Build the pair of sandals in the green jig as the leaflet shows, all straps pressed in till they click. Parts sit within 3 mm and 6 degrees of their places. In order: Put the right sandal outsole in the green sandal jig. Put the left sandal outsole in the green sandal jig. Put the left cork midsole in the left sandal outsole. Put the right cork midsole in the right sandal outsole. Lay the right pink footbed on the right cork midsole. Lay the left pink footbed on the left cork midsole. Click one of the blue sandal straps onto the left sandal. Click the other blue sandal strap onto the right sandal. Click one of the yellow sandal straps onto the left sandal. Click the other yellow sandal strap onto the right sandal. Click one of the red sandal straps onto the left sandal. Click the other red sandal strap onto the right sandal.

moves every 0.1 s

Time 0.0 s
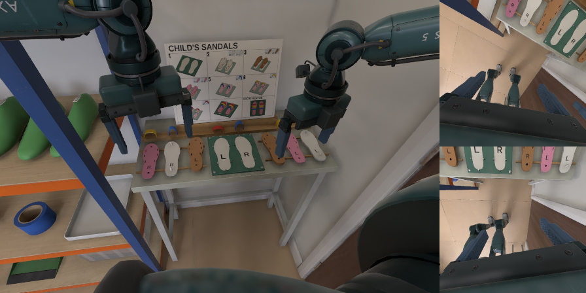C543 R546582334500600499593500537110e607504297 L470566323500600501592499538110e412506276 E478544

hold
R500497500 L500497500
R500490500e500491500 L500490500e500491500
R500482500e500482500 L500482500e500482500
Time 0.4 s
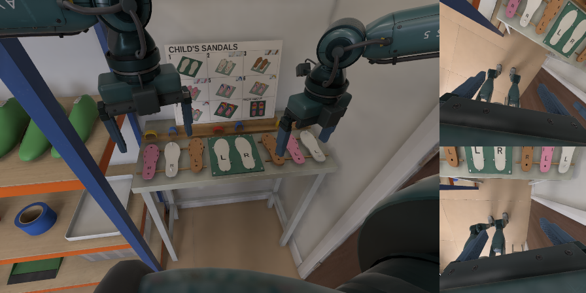C543 R546582334500600499593500537110e607505296 L470565323500600501592499538110e412507275 E478544

R500476500e500477500 L500477500e500477500
R500476500e500477499 L500476500e500477500
R500479500e500478500 L500478500e500478500
R500486500e499482502 L500486500e500483501
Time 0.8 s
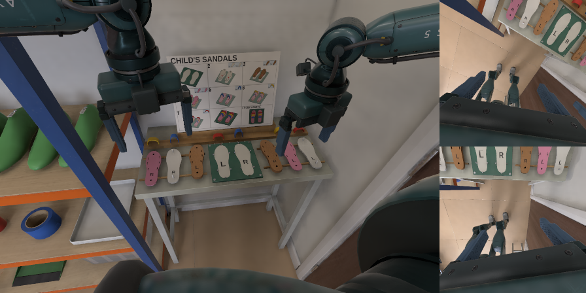C543 R546581334500600499593500537110e607503296 L470565323500600501592499538110e412506275 E478544

L500494500
hold
hold
hold
hold
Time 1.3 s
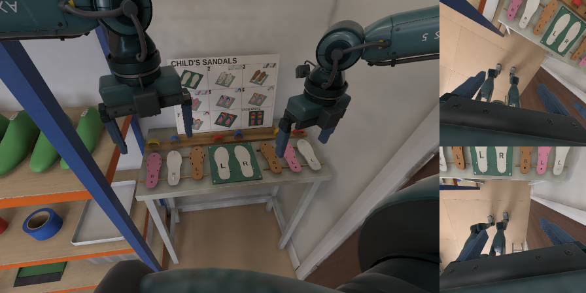C543 R546582334500600499593500537110e607504297 L470566323500600501592499538110e412506276 E478544

B500501500
B501505500
B504513500
B506521500
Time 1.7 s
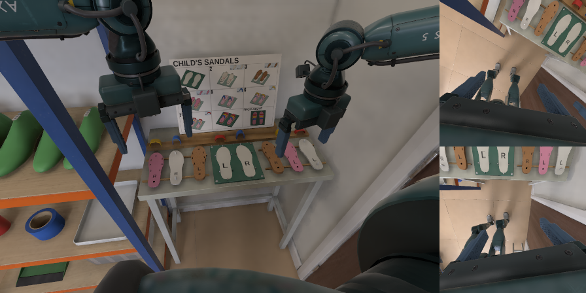C543 R546582334500600499593501537110e607504297 L470566323500600501592500538110e412506276 E478544

B507528500
B508531500
B509532500
B509531500
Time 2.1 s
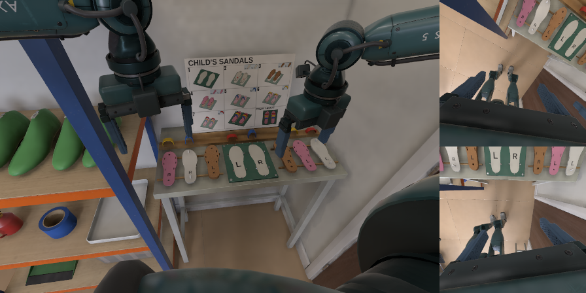C543 R546582334500600499593500537110e608504297 L470566323500600501592499538110e413506276 E478544

B507528500
B506522500
B504514500
hold
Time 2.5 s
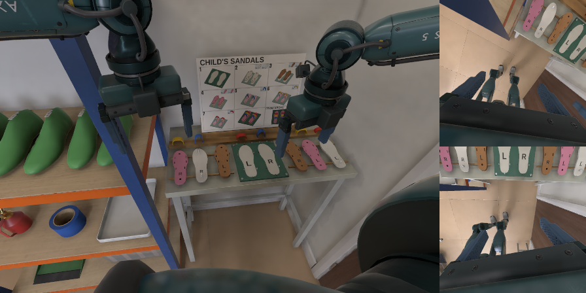C543 R547582334500600499593500537110e607504297 L470566323501600501592499538110e412506276 E478544

hold
hold
hold
hold
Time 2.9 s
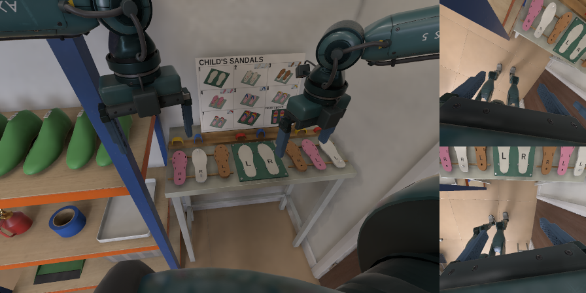C543 R546582334500600499593500537110e607504297 L470566323500600501592499538110e412506276 E478544

hold
R499501500500501501500
R496502499499503503500
R492504498499506506500
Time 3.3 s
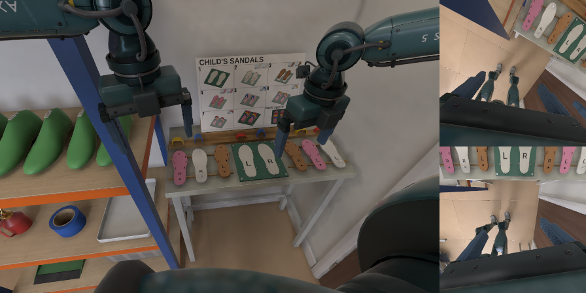C543 R545583334497600498594503535110e607504297 L470566323500600501592499538110e412506276 E478544

R487505498498509510500
R482507498497513514500e509514498
R477507498495517518500e510517498
R472506498494521522500e513522496
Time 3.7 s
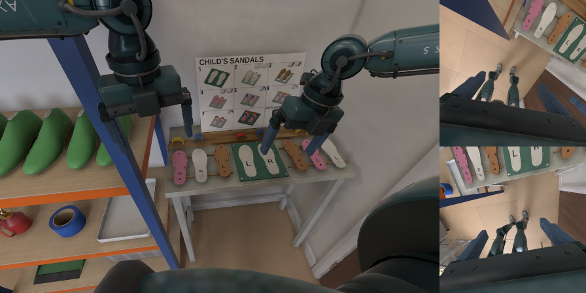C543 R537586333475597496596526513110e610510296 L470566323500600501592499538110e412506275 E478544

R468503499492524525500
R465499501489527527500
R464495505486530529500
R465491509482533532500e512537493
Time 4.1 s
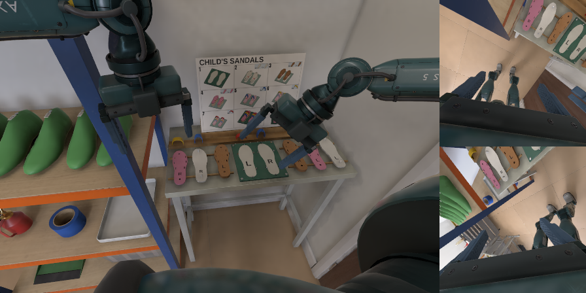C543 R524585334442582498579556475110e616523294 L470566323500600501592499538110e411506276 E478544

R467486513478536534500
R471481519475538536500
R478479524471539539500
R486479529467539542500
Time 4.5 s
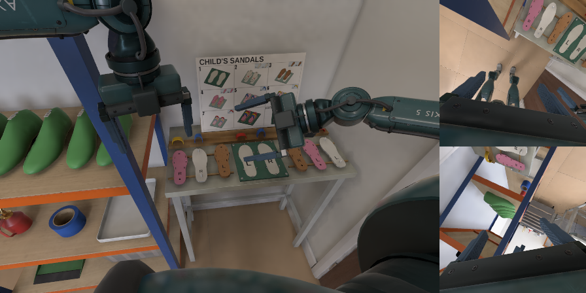C543 R511577343410538521506558419110e621541290 L470565323500600501592499538110e412506275 E478544

R496482533464538543500
R505488536461538544500
R514497536458537546500
R522508534457535547500
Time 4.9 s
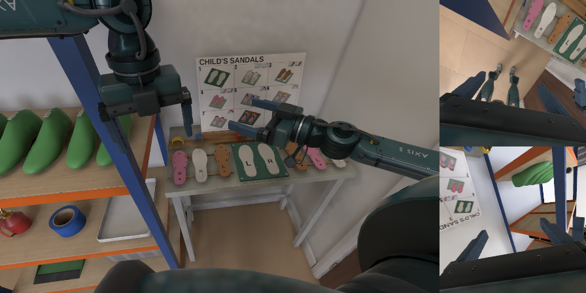C543 R514573358419504559442486420110e620562283 L470565323500600501592499538110e412506275 E478544

R528521530457535548500e484554477
R530533523456534549500e480550477
R528543514457534549500e476547477
R526553505458534548500e472544478
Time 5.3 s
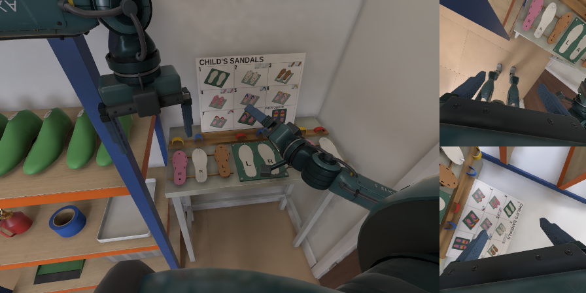C543 R524586366451504587450417476110e612584273 L470566323500600501592499538110e412506276 E478544

R524556498461534545500e470541479
R523554494465534540500e468536481
R524549493468534535500e466533484
R524544491471533529500e465529487
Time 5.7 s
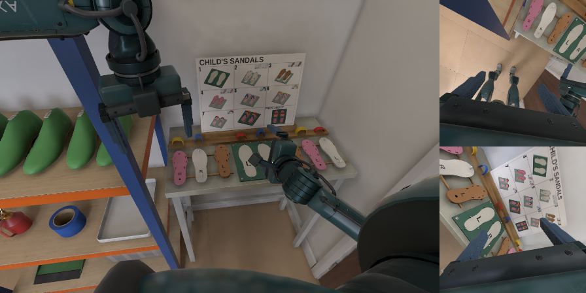C543 R536610364490539591518410540110e598600265 L470566323500600501592499538110e412506276 E478544

R522540488473530523500e464525490
R517537484474528520500e464522492
R510534479475524517500e465519494
R503532475476520516500e466516494
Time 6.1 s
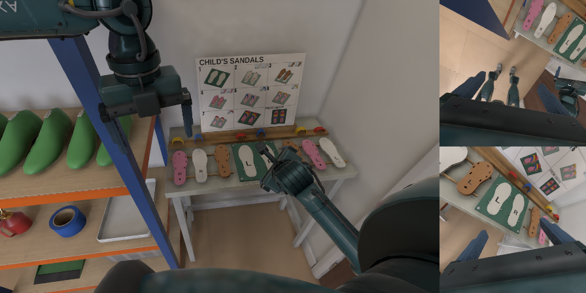C543 R541626356506570571560441554110e583609261 L470566323500600501592499538110e412506276 E478544

R497528473477517515500e468513495
R492523473479514513500e471510497
R490518474481511512500e474508497
R489514477484509510500e478506497
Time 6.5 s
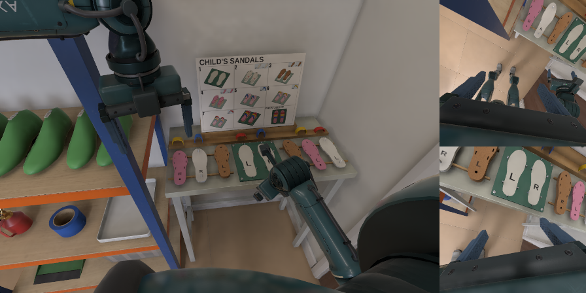C543 R538635345502589546579470554110e571614259 L470566323500600501592499538110e412506276 E478544

R490511480486507508500e482504499
R491507485489505506500e486503499
R494505489493503504500e490502499
R496503493496501502500
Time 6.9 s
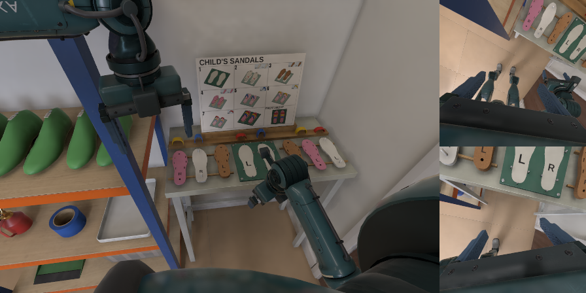C543 R535638339497594533584485552110e565615258 L470566323500600501592499538110e412506276 E478544

R499501497498500501500
hold
hold
hold
L501501500500500499500
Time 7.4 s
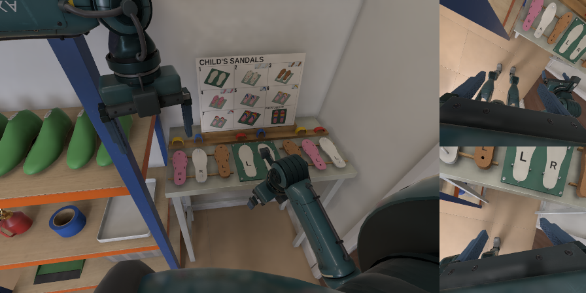C543 R535638339496595532584486552110e564616258 L470566323500600501592499538110e412506276 E478544

L505503500500499497500
L510506499499498495500
L516509498499498492500
L523511497499497488500
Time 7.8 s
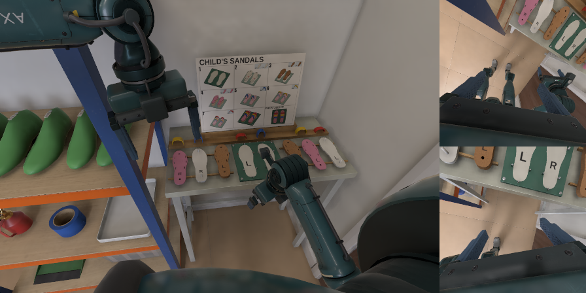C543 R535638339496595532584486552110e564616258 L475569323510600500591491541110e411509276 E478544

L528512497498495485500
L533512496497493482500
L538511494496492480500
L542508492495490477500
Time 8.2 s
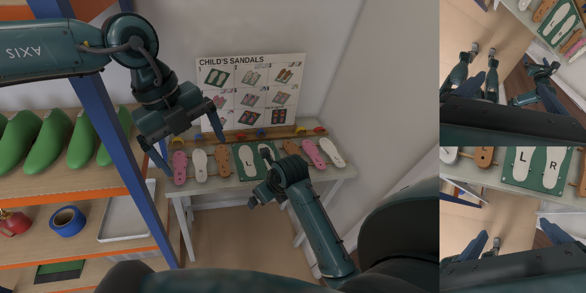C543 R535638339496595532584485552110e564616258 L490574321536593498581470551110e409517279 E478544

L545504492493488474500
L546499492491486471500
L546493493488485469500
L544486494485483467500
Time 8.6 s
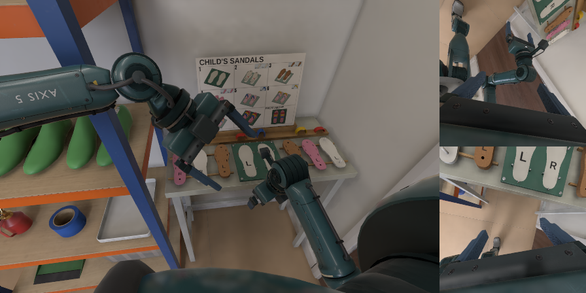C543 R535638339496595532584485552110e564616258 L509572317572569497550451571110e406531280 E478544

L540479497482481465500e493548497
L532473501480479464500e494551494
L524468506477478463500e495550491
L514466512474477462500e497550488
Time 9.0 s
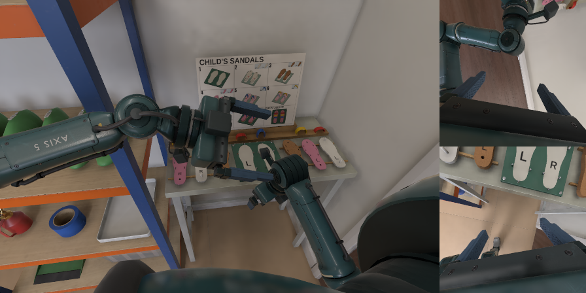C543 R535638339496595532584486552110e564616258 L522560319597524509500464593110e403551278 E478544

L501466518471477461500e498550484
L488469523469477460500e499552479
L475475528468476460500
L463484531468476460500
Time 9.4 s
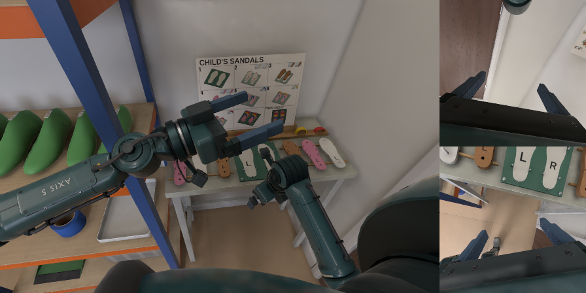C543 R535638339496595532584486552110e564616258 L515549329588480542461520590110e403571270 E478544

L452495532467476458500e505550468
L443508530467476459500e506546466
L435520526467475459500e507542463
L431533520468474460500e509539461
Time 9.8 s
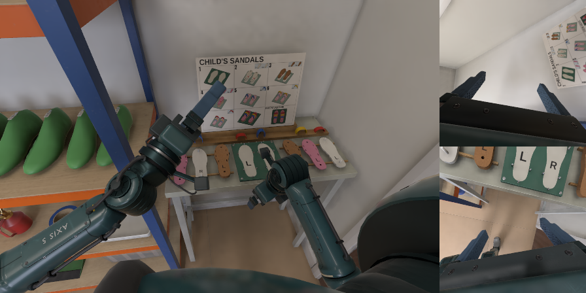C543 R535638339496595532584486552110e564616258 L494552339554467577463573557110e404590256 E478544

L428544511469473460500e510535458
L428554501471473462500e510531457
L431560491473472465500e510526457
L435564481475472467500e511522458
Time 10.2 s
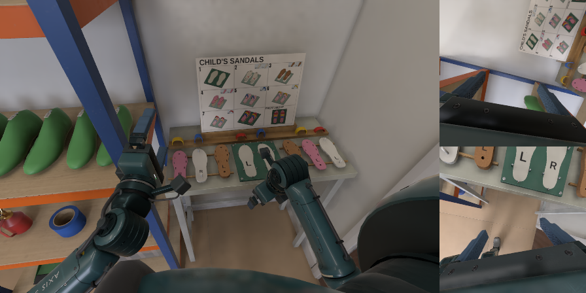C543 R535638339496595532584486552110e564616258 L464574340505489599500599511110e408603238 E478544

L441565471477472470500e511519459
L447565461478471473500e511515460
L453563454479471476500e511511462
L460557450481473479500e510508464
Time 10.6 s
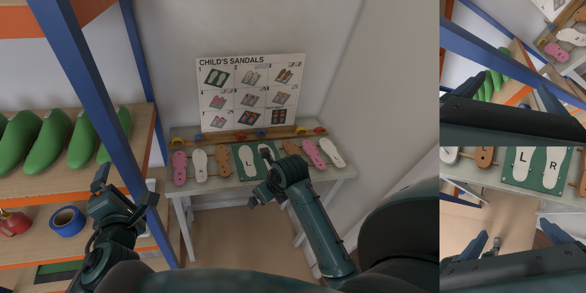C543 R535638339496595532584486552110e564616258 L439604322464531588544589487110e412609221 E478544

L466552447482474482500e510506466
L472544446484475485500e509504469
L477537448486477488500e508502473
L482531450487479490500e508501476
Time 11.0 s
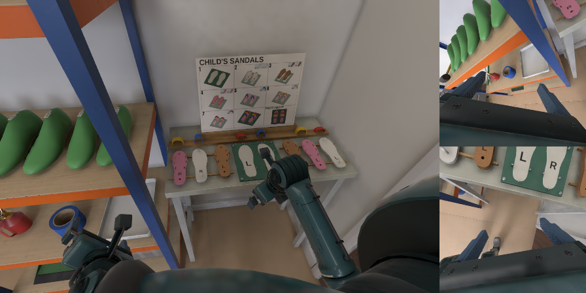C543 R535638339496595532584486552110e564616258 L429620302449555566565575488110e415611207 E478544

L487526455488482492500e507500479
L490520461490485494500e506500483
L492515467492488496500e504500486
L494510475494490497500e503500490
